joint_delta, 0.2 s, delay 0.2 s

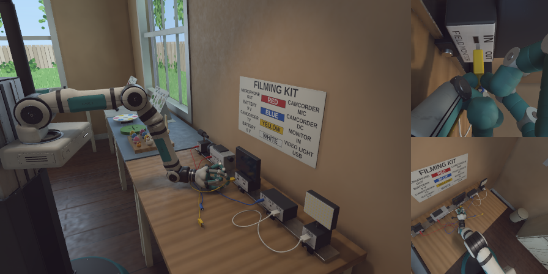R joints -15 80 84 33 -74 49, 790 55 59, 95 -30 -4, -23 -81 54, 22, tips 0 24 109, 26 -8 108, 7 5 142, 16 -19 81, -8 -5 142. Torso joints 738. Base. Camera 625 -966 649, 6 94 -34, 100 -7 -2

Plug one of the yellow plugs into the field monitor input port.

R501508481502510495499t500504491i500500500m488490489r497502512l514508489 B500500500
